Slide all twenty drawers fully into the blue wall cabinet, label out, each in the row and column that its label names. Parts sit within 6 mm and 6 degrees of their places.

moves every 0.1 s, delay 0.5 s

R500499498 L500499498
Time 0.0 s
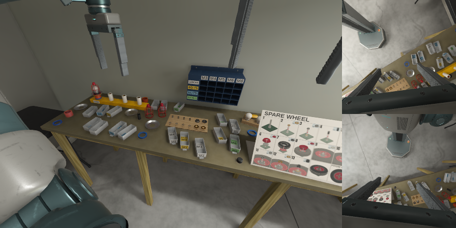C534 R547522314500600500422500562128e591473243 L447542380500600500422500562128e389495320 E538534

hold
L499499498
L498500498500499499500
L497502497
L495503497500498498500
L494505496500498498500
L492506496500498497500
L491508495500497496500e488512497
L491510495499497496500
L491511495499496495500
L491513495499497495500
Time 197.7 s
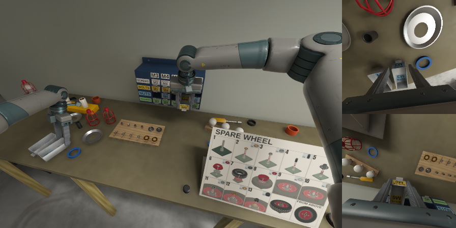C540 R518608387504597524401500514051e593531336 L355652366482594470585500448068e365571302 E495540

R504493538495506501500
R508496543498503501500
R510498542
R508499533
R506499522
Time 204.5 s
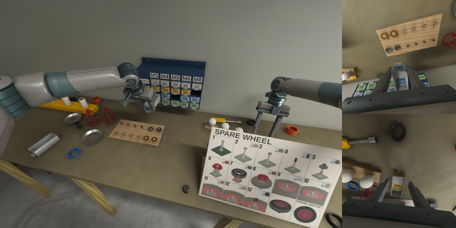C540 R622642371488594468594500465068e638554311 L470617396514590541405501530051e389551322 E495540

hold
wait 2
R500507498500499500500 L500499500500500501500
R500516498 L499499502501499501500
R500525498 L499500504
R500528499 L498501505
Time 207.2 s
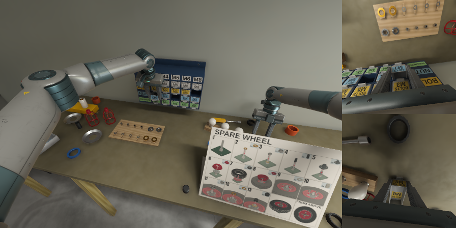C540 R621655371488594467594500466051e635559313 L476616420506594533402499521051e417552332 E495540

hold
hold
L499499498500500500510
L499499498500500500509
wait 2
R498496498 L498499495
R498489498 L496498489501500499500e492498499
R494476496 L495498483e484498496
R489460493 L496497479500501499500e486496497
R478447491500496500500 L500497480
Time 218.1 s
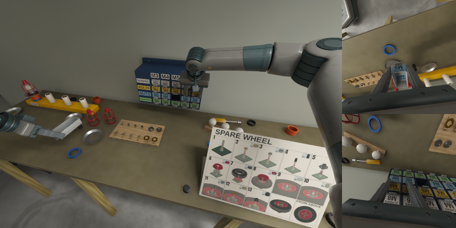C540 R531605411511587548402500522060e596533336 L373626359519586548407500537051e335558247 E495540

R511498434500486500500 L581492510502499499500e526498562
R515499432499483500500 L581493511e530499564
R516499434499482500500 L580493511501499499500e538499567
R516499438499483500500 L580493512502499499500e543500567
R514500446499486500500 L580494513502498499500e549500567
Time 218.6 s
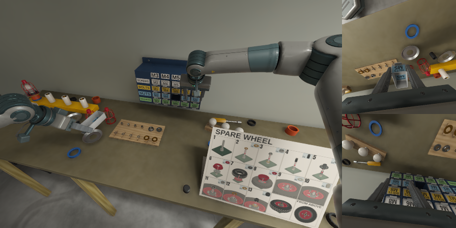C540 R531605402510587549402500520068e601531333 L403621363519585550406500535051e339557261 E495540

R512499456499490500500 L580494513e554500565
R509499467499494500500 L580495514502499499500e558502562
R507499477 L579496516502499499500e562503558
R504500487499498500500 L578497518502499499500e567503554
L577497519502498499500e569501549
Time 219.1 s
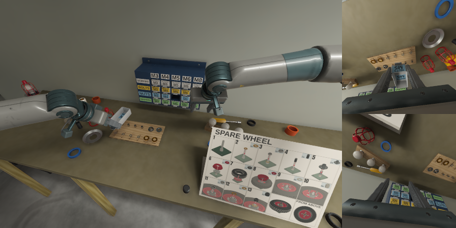C540 R535605376499586551400500497068e618530324 L435619368518584552406500534051e352557288 E495540

R500500497 L574497522e569502543
L569497525502499499500e566502536
L556497527e556503527
L542498527e545503520
L526498523501500499500e530503512
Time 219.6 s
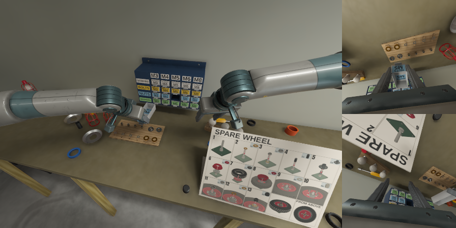C540 R539604362494586550401500488068e626530318 L468618375518582554405500531051e375557313 E495540

L514499518e518502507
L505499510
R499498499 L501499504
hold
hold
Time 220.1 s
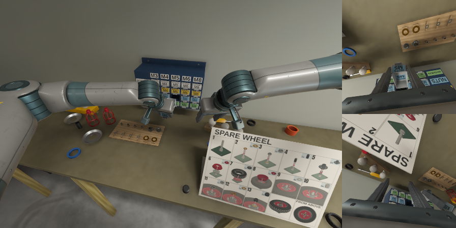C540 R539605362493587549401500487068e626530317 L495617385517582555405500530051e401557327 E495540

hold
hold
R498499499 L498499499
R497499498 L497499499
hold
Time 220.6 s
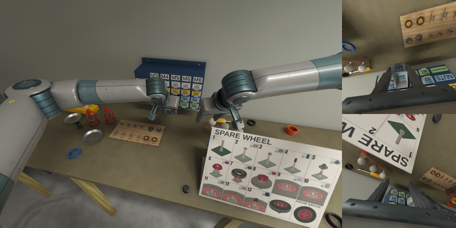C540 R539605362493587549401500487068e626530317 L499617390518581556405500530051e405557329 E495540

L498499498
hold
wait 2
L499500501
L499500503
L499501505
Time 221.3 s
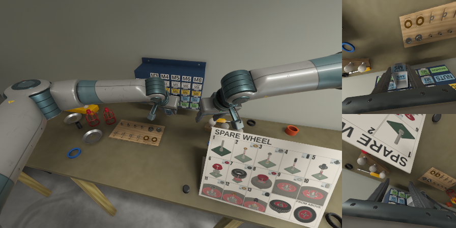C540 R539605362493587549401500487068e626530318 L498617390518581556405500530051e405557329 E495540

L498501505
L498502505
L498501506501499500500
L499500507500498500500
L502497508498497501500
L506494511494495502500
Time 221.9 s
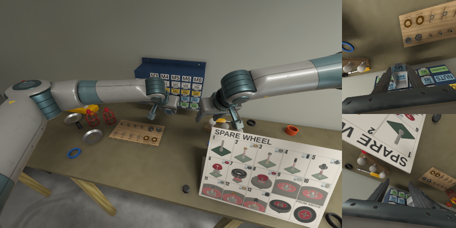C540 R539605362493587549401500487068e626530318 L498618392518581556405500530051e405557329 E495540

L510491516492493502500
L512491525493493502500
L512493534495495501500
L511495539
L509497539
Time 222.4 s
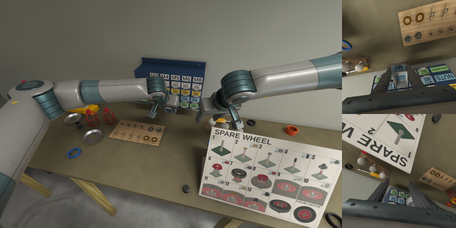C540 R539605362493587549401500487068e626530318 L499618395517582555404500529051e407558330 E495540

L507498531e525502504
L504498522e519501503
Le512500501
L500499504
R499499499
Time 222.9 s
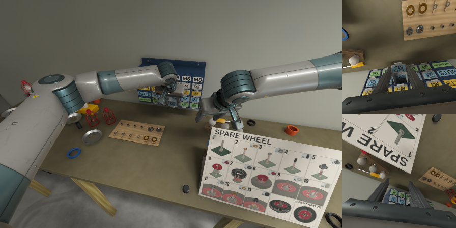C540 R539605362493587549401500487068e625530318 L503616407511587548402500521051e420555333 E495540

hold
hold
hold
L499498498500500500510
L499498498500500500509
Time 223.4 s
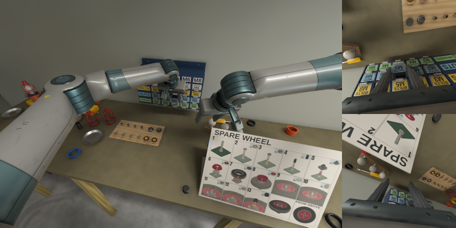C540 R539605362493587549401500487068e625530318 L505616415511587549402500521051e427556334 E495540

hold
hold
L498499495
L497499488
L496499481
L497499478
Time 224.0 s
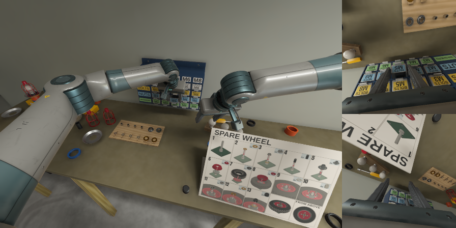C540 R539605362493587549401500487068e625530318 L505616415511587549402500521060e427556334 E495540

L501499480
L508499485
L513500494
L513500505
L509499515
L506499520
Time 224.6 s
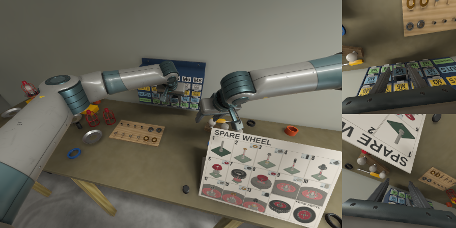C540 R539605362493587549401500487068e626530318 L504616409511586549402500521060e423556333 E495540

L504499519e520500502
L502499515
L501498507501500500508
L498497498
L494498486
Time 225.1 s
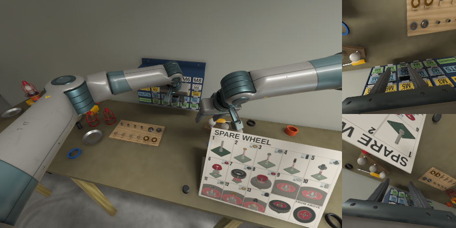C540 R539605362493587549401500487068e625530318 L509616410511587549402500521060e427556334 E495540

L486500473
L477500462
L467501454
L459502451500499500500e447499489
L453504450499497500500e445499486
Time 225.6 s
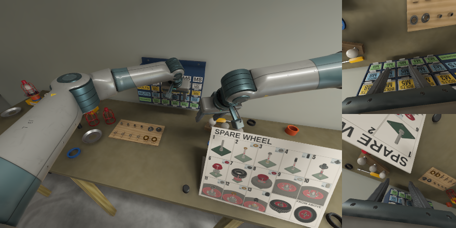C540 R539604362493587549401500487068e625530317 L510615414511587549402500521068e432555334 E495540

L450504452499496500500e447499484
L447505453499495500500e449500482
L446505455499494500500
L444505456499493500500
L444505457499492500500
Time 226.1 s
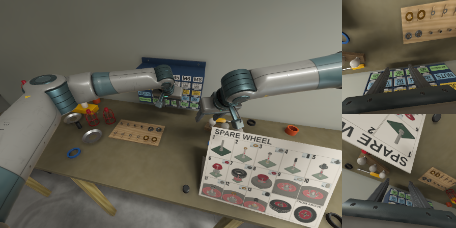C540 R539604362493587549401500487068e626530317 L497616397510586550402500520068e411555331 E495540

L443505458499492501500
L443505458499492501500e452502470
L442505459499492501500e454502468
L444505461499492500500e456502466
L447504463499492500500e458502465
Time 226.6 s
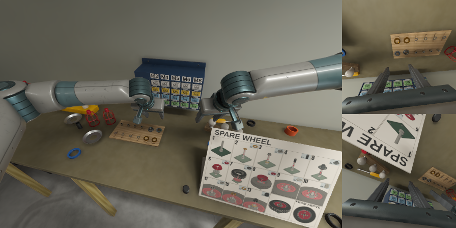C540 R539605362493587549401500487068e626530318 L477619380507586550401500513068e393556324 E495540

L453504468499494500500e462503466
L461503473e468502469
L471502480500498501500
L480501485
L488501491500499500500
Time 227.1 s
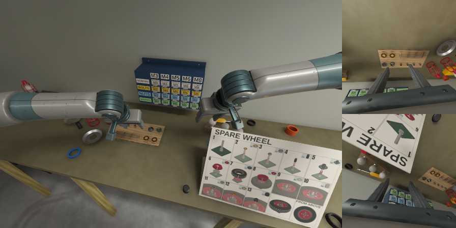C540 R539605362493587549401500487068e626530318 L454621364501586550400500502068e373556311 E495540

hold
hold
hold
hold
hold
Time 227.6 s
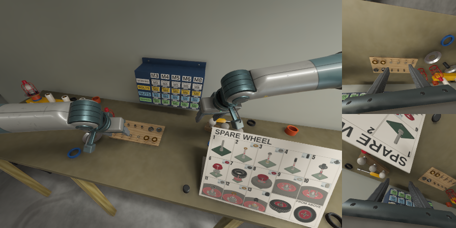C540 R539604362493587549401500487068e626530318 L441622355498586550400500497068e361557299 E495540

L501499499
hold
hold
L501499499
hold
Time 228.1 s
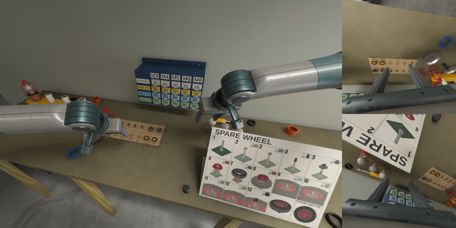C540 R539605362493587549401500487068e626530318 L439622354499587550400500497068e359557298 E495540

hold
hold
hold
hold
hold
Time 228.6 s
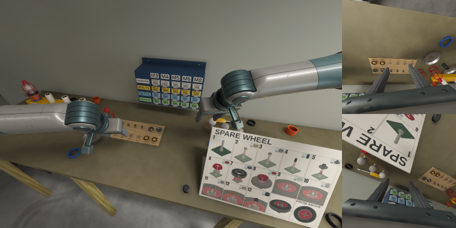C540 R539605362493587549401500487068e626530318 L440622354499587550400500497068e359557298 E495540

done
